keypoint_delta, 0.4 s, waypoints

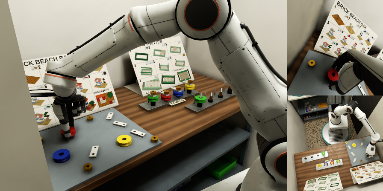R -294 459 720, -1 100 0, -28 -1 96, 46, tips 22 32 177, 34 100 178, 8 99 178, -14 59 82, -31 58 74. Base. Camera 1330, 0 41 91, 100 1 0

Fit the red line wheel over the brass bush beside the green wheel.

R550438523493500515505500488t501513497i500495499m501493498r500502497l501500499 B500500500
